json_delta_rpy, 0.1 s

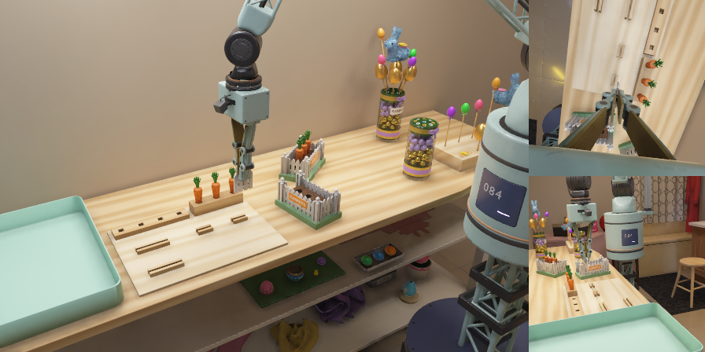R 660 -406 912, 3 -1 -100, 8 -100 1, 3. Base. Camera 1193 645 1543, -43 -76 -48, -87 50 0

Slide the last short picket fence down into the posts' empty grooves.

{"arm": {"position": {"x": -24.2, "y": -2.2, "z": 5.1}, "rotation": {"roll": -0.1, "pitch": -0.1, "yaw": 0.3}, "grip": 0.00}}
